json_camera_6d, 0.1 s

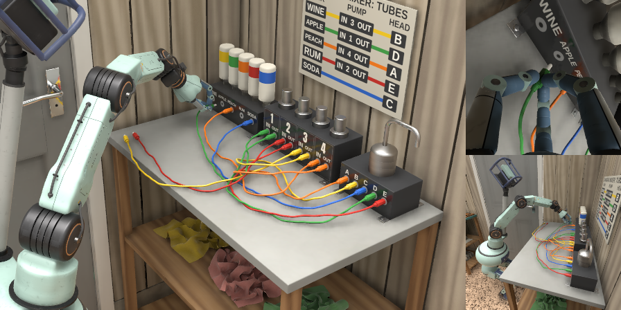R -81 -165 2216, 56 42 72, 80 -2 -60, 7, tips 0 -15 145, 5 3 142, -12 7 146. Base. Camera 975, 1 -88 -48
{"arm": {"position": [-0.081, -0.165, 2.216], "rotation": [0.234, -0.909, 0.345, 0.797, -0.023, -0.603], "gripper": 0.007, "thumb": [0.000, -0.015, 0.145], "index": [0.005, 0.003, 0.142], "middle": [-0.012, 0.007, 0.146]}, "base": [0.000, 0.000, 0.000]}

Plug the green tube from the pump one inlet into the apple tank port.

{"arm": {"position": [-0.075, -0.163, 2.222], "rotation": [0.245, -0.909, 0.336, 0.785, -0.017, -0.619], "gripper": 0.000, "thumb": [0.000, -0.010, 0.143], "index": [0.006, 0.003, 0.143], "middle": [-0.006, -0.001, 0.142]}, "base": [0.000, 0.000, 0.000]}
